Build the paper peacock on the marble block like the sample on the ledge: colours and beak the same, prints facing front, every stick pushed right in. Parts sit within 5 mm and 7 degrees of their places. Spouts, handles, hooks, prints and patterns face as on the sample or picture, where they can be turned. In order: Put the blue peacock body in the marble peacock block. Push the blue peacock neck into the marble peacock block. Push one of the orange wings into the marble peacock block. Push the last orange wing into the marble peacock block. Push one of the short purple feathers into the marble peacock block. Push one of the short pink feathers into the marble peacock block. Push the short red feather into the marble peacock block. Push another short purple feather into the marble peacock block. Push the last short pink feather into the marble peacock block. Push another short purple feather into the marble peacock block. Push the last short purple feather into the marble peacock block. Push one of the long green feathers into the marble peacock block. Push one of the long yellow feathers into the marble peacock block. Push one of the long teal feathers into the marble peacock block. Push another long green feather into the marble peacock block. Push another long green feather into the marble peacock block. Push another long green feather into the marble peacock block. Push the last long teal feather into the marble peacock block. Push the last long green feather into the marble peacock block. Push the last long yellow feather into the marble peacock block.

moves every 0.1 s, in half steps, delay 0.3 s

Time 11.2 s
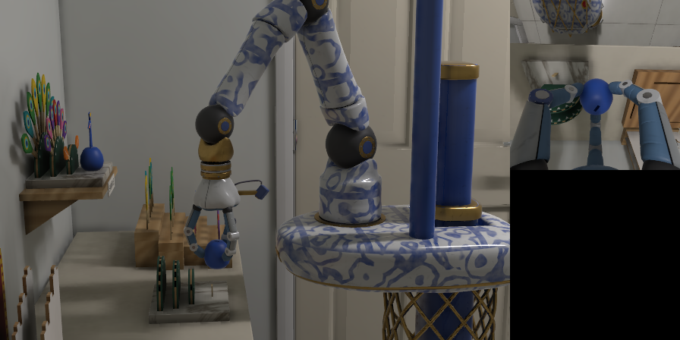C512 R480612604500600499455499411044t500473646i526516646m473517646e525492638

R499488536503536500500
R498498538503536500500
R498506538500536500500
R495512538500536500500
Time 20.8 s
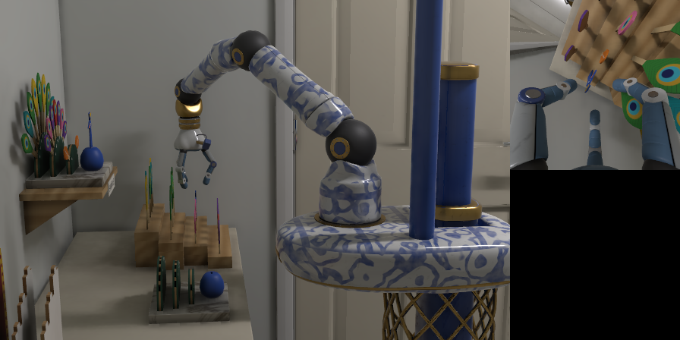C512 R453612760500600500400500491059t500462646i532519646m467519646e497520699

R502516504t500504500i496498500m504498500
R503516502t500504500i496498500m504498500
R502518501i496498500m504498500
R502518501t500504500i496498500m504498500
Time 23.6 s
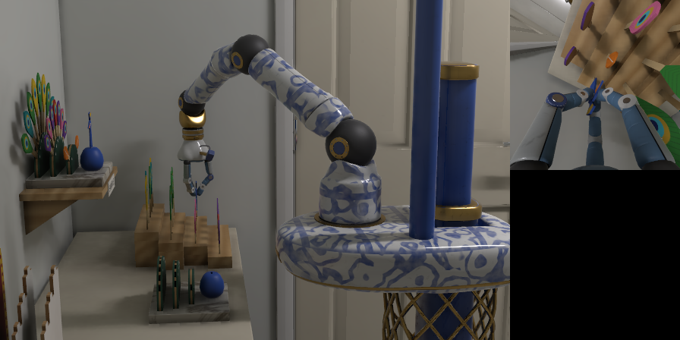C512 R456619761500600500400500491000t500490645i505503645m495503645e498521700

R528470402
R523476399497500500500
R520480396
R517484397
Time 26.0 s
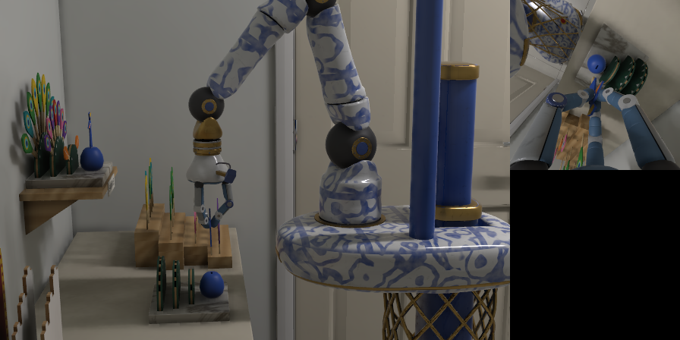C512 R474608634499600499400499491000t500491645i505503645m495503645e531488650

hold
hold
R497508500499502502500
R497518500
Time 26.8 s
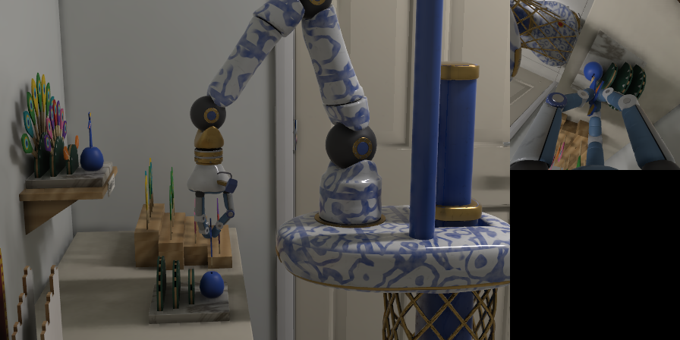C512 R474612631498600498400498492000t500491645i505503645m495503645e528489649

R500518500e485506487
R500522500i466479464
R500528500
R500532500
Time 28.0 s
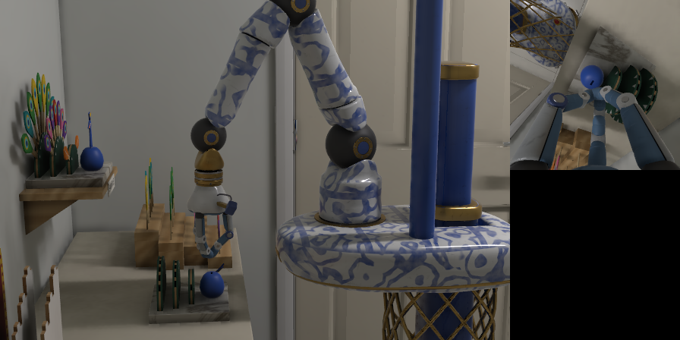C512 R473623631497600498400497492000t500492644i506498644m503507643e519493645

Rt500504497i492498496m506495496
Rt500504497i492497496
Rt500502499i495499498m504497498
Rt500488504i510508504m488506504
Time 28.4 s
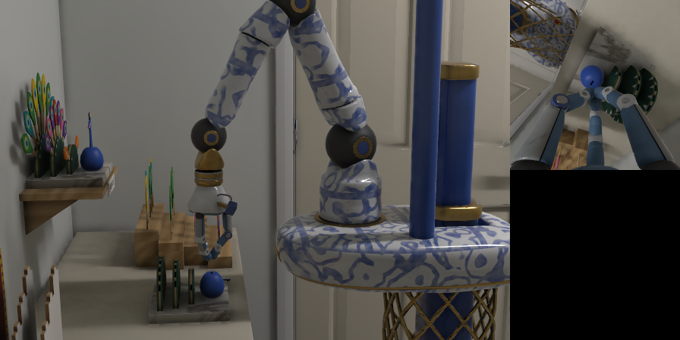C512 R473623631497600498400497492000t500492648i507502648m494505648e519493645

Rt500462507i536523507m469517507
Rt500438503i552532503m446530503
Rt500445499i553531497m445532497
Rt500462494i535521493m460523493
Rt500483494i520512493m478513493
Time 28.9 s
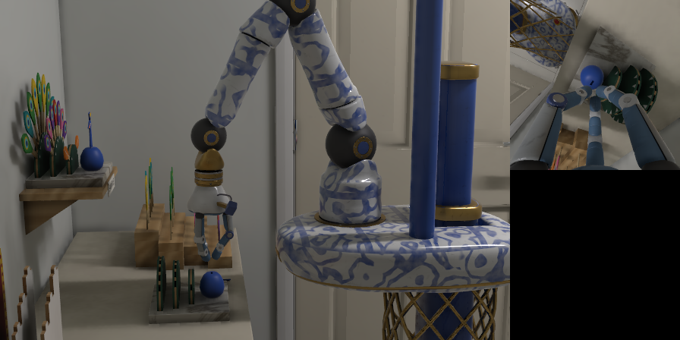C512 R473623631497600498400497492021t500479651i516508651m486508651e519493645

Rt500490496
Rt500495498
hold
hold
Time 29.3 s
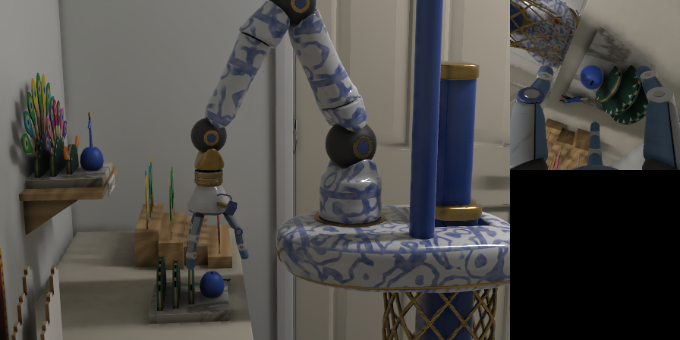C512 R473623631497600498400497492139t500422649i567538649m433539649e519493645

R498500506497504500500t500509500i496497500m504498500
R497502515494510501500t500513500i491495500m509495500
R496504527490516500500i490494500m510494500
R497506535486522500500t500509499i490495499m509495499
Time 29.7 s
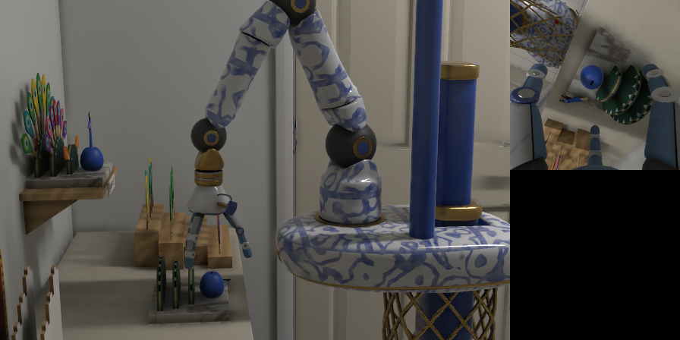C512 R473623631497600498400497492142t500417647i571541646m429541647e519493645

R502510546483526500500t500506500i490494500m508495499
R503512551483528500500t500505500i490494500m509495499
R505512555481530499500t500505500i489494500m510494500
R505514555481530499500t500506500i490494500m511494500
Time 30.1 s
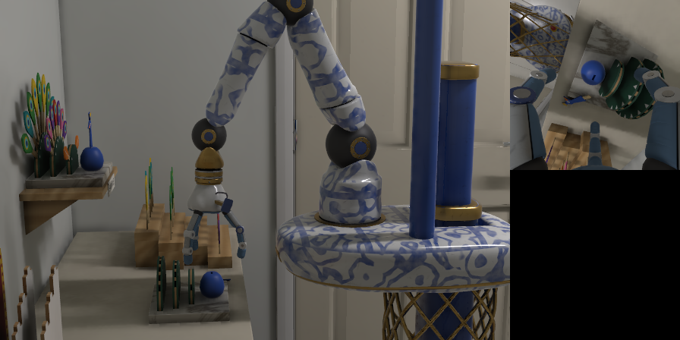C512 R473624636496600491400497504123t500431647i560535647m440535647e518493650

R506516551483528500500t500507500i490494500m511494500
R504518547483528500500t500508500i489494499m510494500
R503520541483528500500t500508500i489494496m510494497
R500520534486524500500t500509500i489494492m510494493
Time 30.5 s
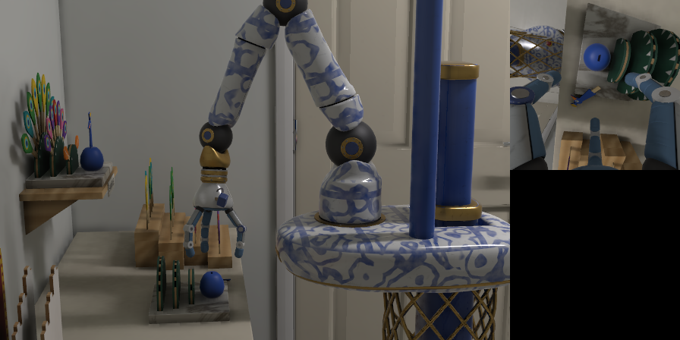C512 R474627648493597479404499526101t500438647i548528646m451529647e516493662

R498516523488518499500t500509500i489494488m510494490
R498510513493512500500t500509500i490494490m511494489
R498506506497506500500t500511494i491495493m510494492
Rt500512489i497498497m504498495
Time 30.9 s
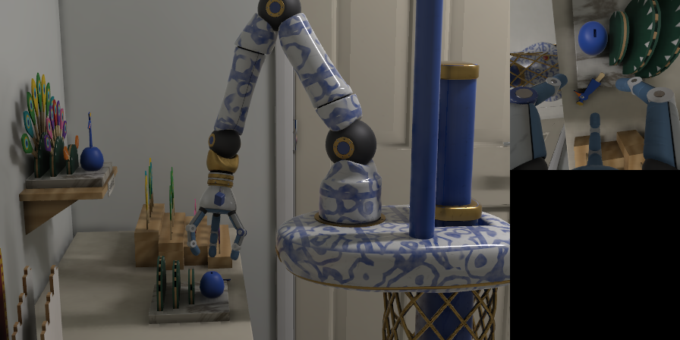C512 R474631656488594469411504545075t500447647i535520643m463521644e513496675

Rt500512487i498498499m502499498
Rt500512491i499499500m502499500
Rt500508497m501499500
Rt500502503i491495496m509495496
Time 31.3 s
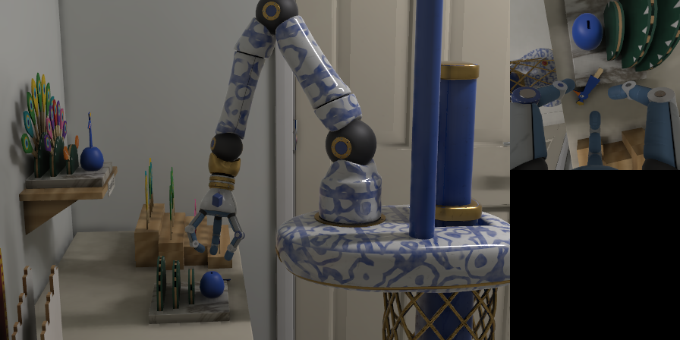C512 R474632658486593466413505550049t500461642i524514633m475515633e512498679

Rt500494503i499500500m501499500
Rt500499498
Rt500503496
Rt500510494i496497497m504498497
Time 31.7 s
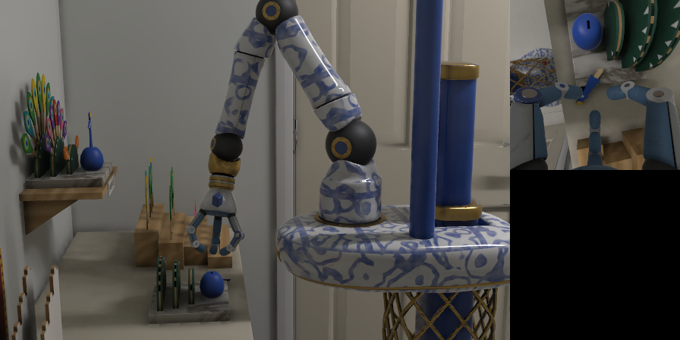C512 R474632658486593466413505550038t500472635i523513632m477513632e512498679

Rt500517492i484491490m516491490
Rt500501500i501501500m499501500
Ri505503503m495503503
hold
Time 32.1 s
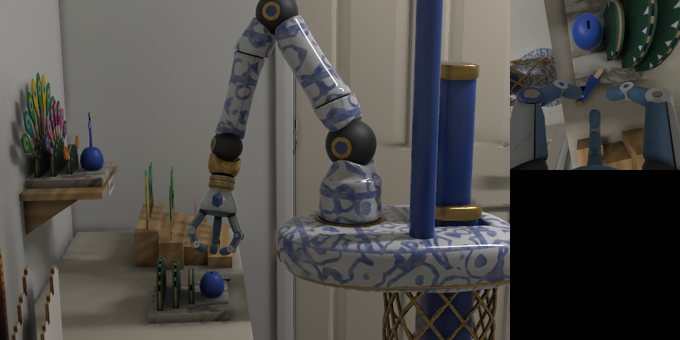C512 R474632658486593466413505550036t500473632i522513632m478513632e512498679

hold
Ri502501501
hold
R498508499498498496500
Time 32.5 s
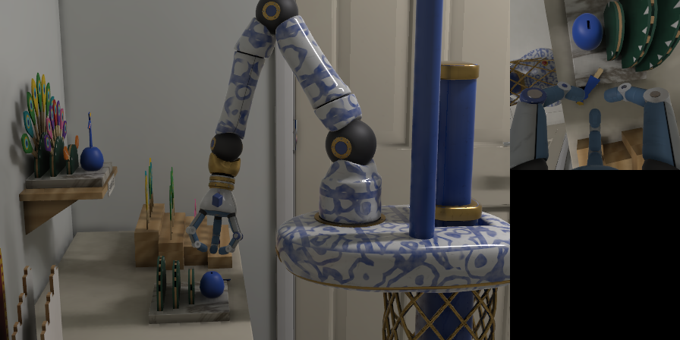C512 R474632658486593466413505550034t500474632i521512632m479512632e512498679

R495516497496496492500
R493520495495496489500
R495522497496496488500
R495526497496496488500
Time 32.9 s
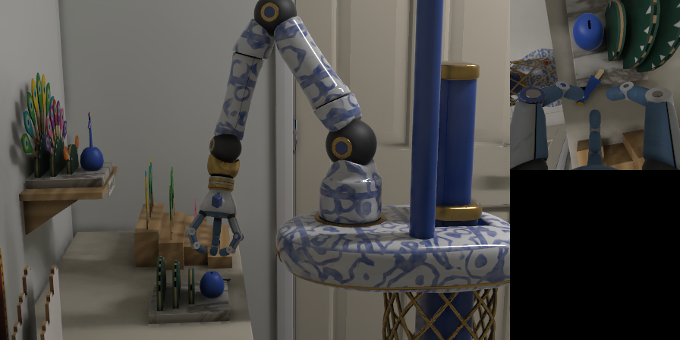C512 R474634658489593465413508549037t500473632i522513633m477513632e511499679

R495530494498496489500
R495532489499498492500
R496534488
R499530487
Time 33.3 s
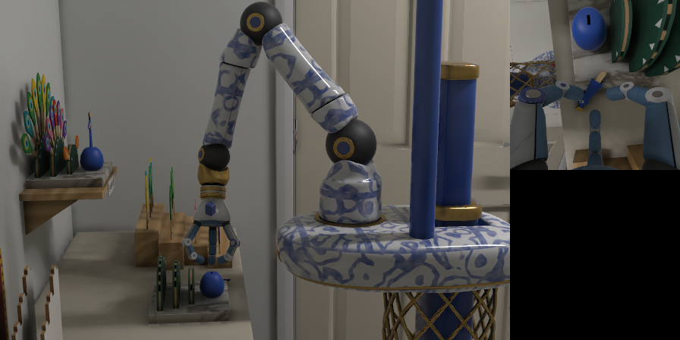C512 R473639657498593462413517546037t500473632i522513633m477513632e503504678

R501524488
R502514494500498500500
hold
hold
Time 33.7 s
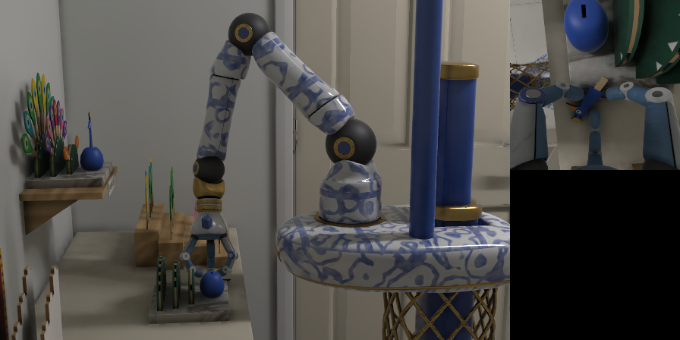C512 R472646654501592462413520545037t500473632i522513633m477513632e497510680

hold
Rt500506500i496497500m504498500
hold
Ri496497500m504498500
Rt500503500i495498500m504498500
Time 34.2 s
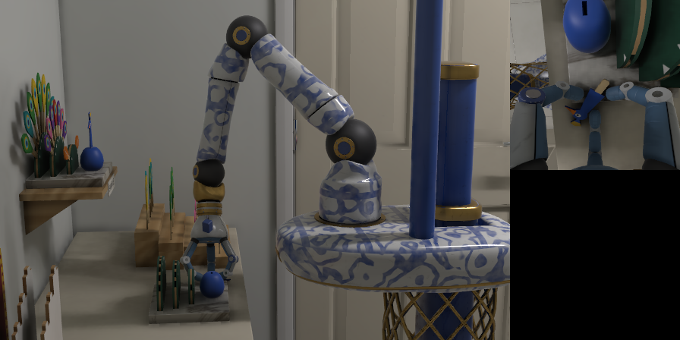C512 R472647654501592462413520544037t500474632i522513633m477513632e495511680

Rt500502500i495498500m504498500
Rt500503500i495498500m504497500
Rt500503500i496497500m504497500
Rt500499500i498498500m500499500
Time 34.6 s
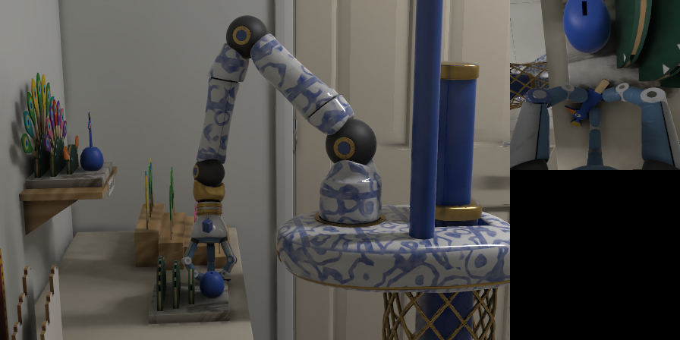C512 R472647654501592462413520544025t500480632i517510633m482511632e495511680

Rt500501498i497498497m502498498
Rt500502497i496497496m503498497
Rt500503498i498498497m502499498
Rt500504499i499498499m502499499
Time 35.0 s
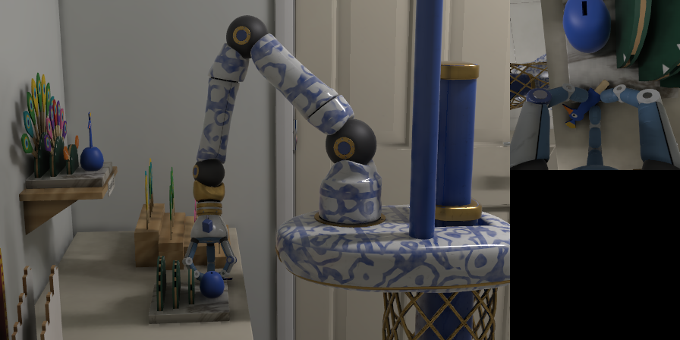C512 R472647654501592462413520544021t500480633i514509634m484509633e495511680

hold
Ri499497500
Ri499497499
hold
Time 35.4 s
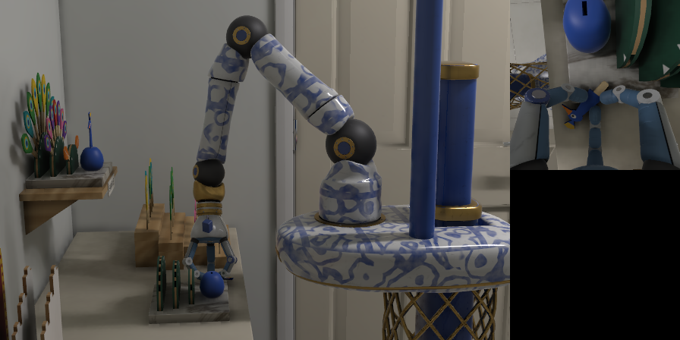C512 R472647654501592462413520544020t500480633i513509632m485509632e495511680

hold
hold
hold
hold
hold
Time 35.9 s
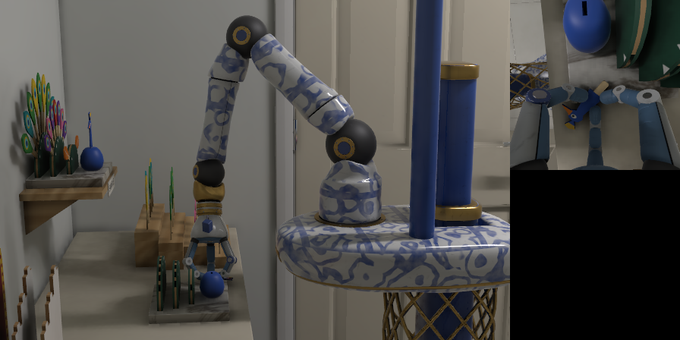C512 R472647654501592462413520544020t500480633i513509632m485509632e495511680

hold
R500492500t500505497i498495498m502497499
R500484500i497495498m503496499
R500482500
R500482500t500506496
R500482500
R500480500i498495497
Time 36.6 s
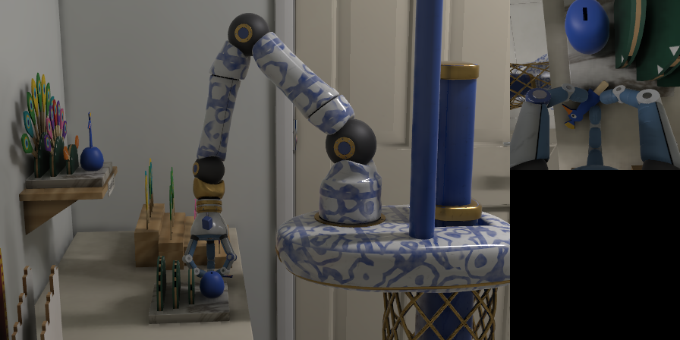C512 R472645654501592462413519544019t500480633i513509632m485509632e496510679

R500480500
R500482500
R500482500
R500482500
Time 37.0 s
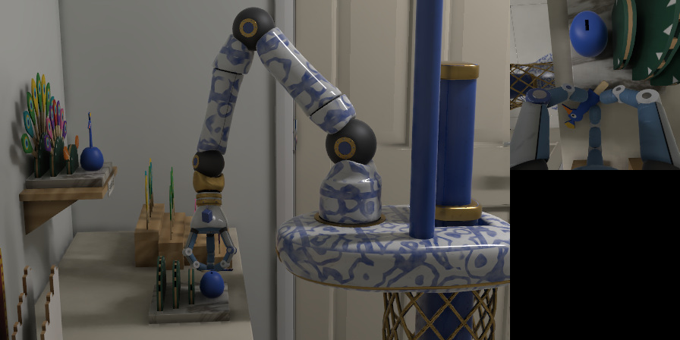C512 R472641654501592462413519544019t500480633i513509633m485509632e499507677

hold
hold
hold
R497488508503506500500
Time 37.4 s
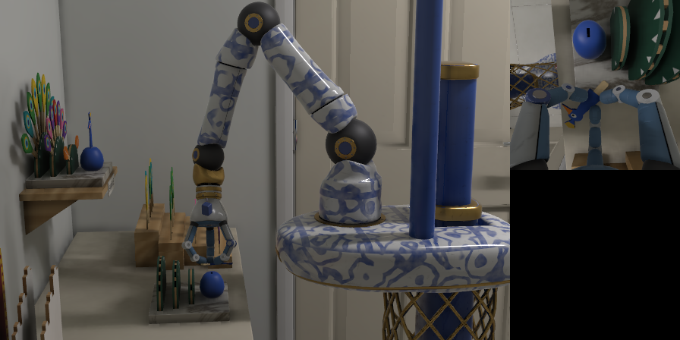C512 R472637654501592462412519544019t500480633i513509632m485509632e502504675

R497478515507512497500
R498470523512518496500
R499468529515522496500
R504472530517524497500
